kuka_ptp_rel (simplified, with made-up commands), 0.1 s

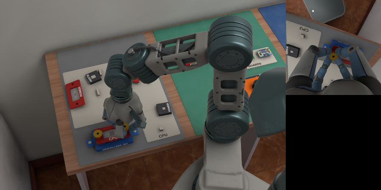R joints 61 -88 0 125 0 54 3, 400 -11 904, 0 0 -100, 91 42 0, 21, tips 0 -20 158, 20 0 157, 0 20 158, -20 0 157. Torso joints 529. Camera -20 461 1941, 35 -47 -81, -82 -58 -1

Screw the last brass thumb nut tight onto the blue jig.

PTP_REL {A1 -0.43, A2 0.44, A3 -0.27, A4 0.33, A5 0.03, A6 -0.07, A7 11.39}
GRIP(6.8)
